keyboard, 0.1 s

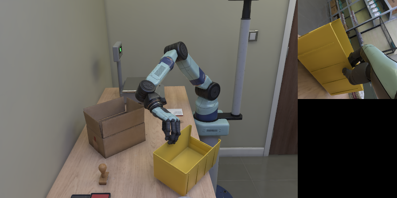R 67 547 854, -2 87 -48, 81 -27 -52, 0, tips 17 45 121, 22 56 125, 4 57 124, -13 57 124, -28 53 109. Camera 682, -1 39 92, 100 4 0

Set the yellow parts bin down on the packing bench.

> f8 l1
